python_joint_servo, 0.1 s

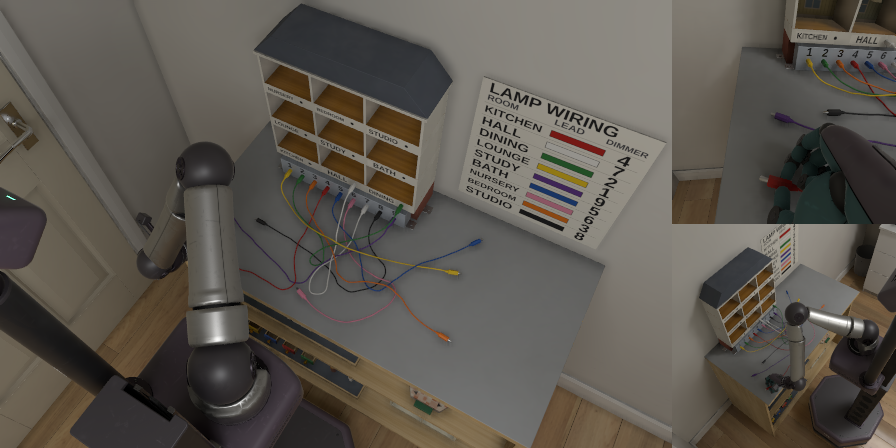R joints -37 66 34 111 58 -66 14, 356 395 19, 21 45 -87, 91 -42 0, 0, tips 18 35 106, 19 56 107, 7 43 70, -10 40 62, -21 39 56. Torso joints 734. Base. Camera -88 -370 1327, 43 30 -85, 51 -86 -5
arm.servo_j([-0.639, 1.158, 0.596, 1.935, 1.016, -1.159, 0.242])
arm.gripper.move(0.000)
arm.move_thumb(0.018, 0.035, 0.106)
arm.move_index(0.019, 0.056, 0.107)
arm.move_middle(0.007, 0.043, 0.070)
arm.move_ring(-0.010, 0.040, 0.062)
arm.move_little(-0.021, 0.039, 0.056)
torso.move(0.734)
base.move(0.000, 0.000, 0.000)

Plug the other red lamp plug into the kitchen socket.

arm.servo_j([-0.635, 1.139, 0.604, 1.943, 1.030, -1.157, 0.231])
arm.move_thumb(0.019, 0.042, 0.102)
arm.move_index(0.020, 0.049, 0.103)
arm.move_middle(0.007, 0.043, 0.067)
arm.move_ring(-0.010, 0.040, 0.059)
arm.move_little(-0.020, 0.040, 0.054)
